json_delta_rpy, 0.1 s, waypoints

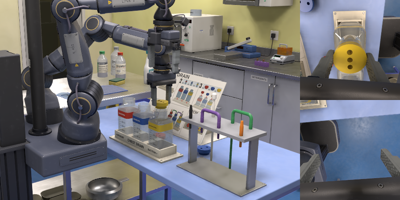R 228 -430 1270, 0 0 -100, 0 -100 0, 110. L 389 -237 1078, 0 0 -100, -99 11 0, 56. Base. Camera -694 -1498 1534, 61 75 -26, 78 -63 1

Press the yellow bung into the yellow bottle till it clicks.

{"right": {"position": {"x": -0.4, "y": 0.5, "z": 0.2}, "rotation": {"roll": -0.1, "pitch": -0.1, "yaw": 0.0}}, "left": {"position": {"x": 0.2, "y": 0.3, "z": 0.4}, "grip": 0.43}, "base": {"forward": -0.2, "left": 0.3, "turn_left": 0.0}}
